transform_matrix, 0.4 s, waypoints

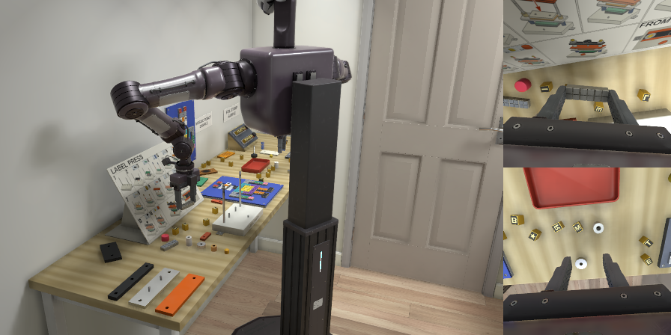R 473 -378 112, 0 0 -100, 51 -86 0, 47. L 247 288 86, 0 0 -100, 28 -96 0, 63. Base. Camera -1095 1026 766, 74 -58 -34, -61 -79 1
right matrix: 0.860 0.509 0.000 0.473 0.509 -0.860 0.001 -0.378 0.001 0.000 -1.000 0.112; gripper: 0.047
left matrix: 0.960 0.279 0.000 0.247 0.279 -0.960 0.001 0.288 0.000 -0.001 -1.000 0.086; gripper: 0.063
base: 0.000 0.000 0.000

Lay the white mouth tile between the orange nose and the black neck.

right matrix: 0.861 0.509 0.001 0.473 0.509 -0.861 0.002 -0.379 0.001 -0.001 -1.000 0.111
left matrix: 0.923 0.384 -0.004 0.316 0.384 -0.923 0.004 0.154 -0.002 -0.005 -1.000 0.087; gripper: 0.055
